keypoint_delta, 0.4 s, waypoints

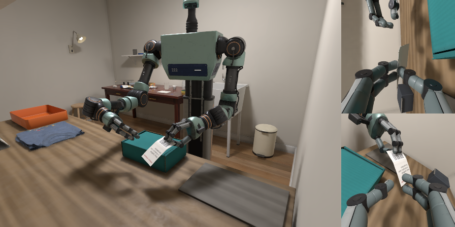R -145 278 638, 81 36 -46, -25 -49 -83, 14, tips 0 -16 145, 12 15 147, -12 15 147. L -9 285 602, -83 21 -51, 18 98 11, 0, tips 0 6 145, 12 -7 146, -12 -6 146. Base. Camera 1230, -1 29 96, 100 2 0

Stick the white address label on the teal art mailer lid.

R499500500502502504500497497t500500500i500500500m500500500 L499500500501500500501500500t500489494i500508496m500509496 B470383581
